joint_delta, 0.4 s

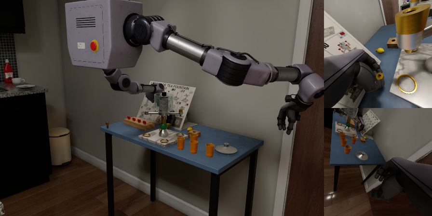R joints 7 68 64 105 -75 -72, 397 -644 218, -1 5 -100, 73 69 3, 34, tips 14 22 125, 23 70 125, 5 71 125, -11 40 66, -27 38 60. L joints 35 -4 47 34 -67 -50, 582 107 41, -19 -17 -97, -67 74 0, 16, tips 15 -28 124, 22 -60 126, 5 -59 125, -11 -40 64, -27 -38 58. Torso joints 618. Base. Camera -743 -930 562, 75 62 -24, 64 -77 1

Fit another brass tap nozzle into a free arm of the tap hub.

R499500501501501500501t500500500i500500500m500500500r500501499l500500500 L424505716466408614485t501490497i499507498m500505498r500500496l500500497 B500500500
